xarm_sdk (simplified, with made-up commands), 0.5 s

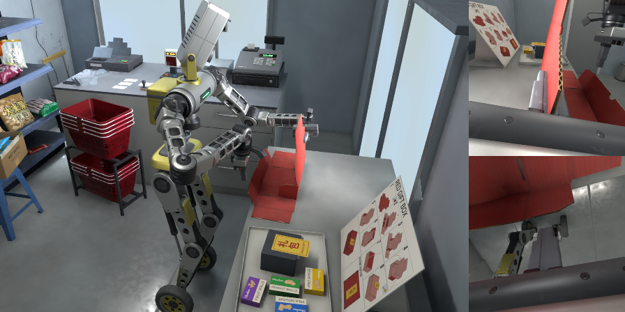R 337 -179 957, 4 11 -99, 4 -99 -10, 0. L 525 91 1023, 4 -100 0, -99 -4 -16, 2. Base. Camera 683 -1457 1801, -25 83 -49, 96 30 1
right.set_servo_cartesian([337.1, -179.2, 956.9, -174.0, -2.8, 2.3])
right.set_gripper_position(0)
left.set_servo_cartesian([524.9, 91.0, 1022.6, -90.2, -81.1, -177.3])
left.set_gripper_position(19)
base.move(0.0, 0.0, 0.0)

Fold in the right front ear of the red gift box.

right.set_servo_cartesian([356.8, -194.1, 909.0, -170.1, -22.6, 2.5])
left.set_servo_cartesian([525.0, 90.9, 1020.8, -89.7, -81.0, -177.8])
left.set_gripper_position(0)
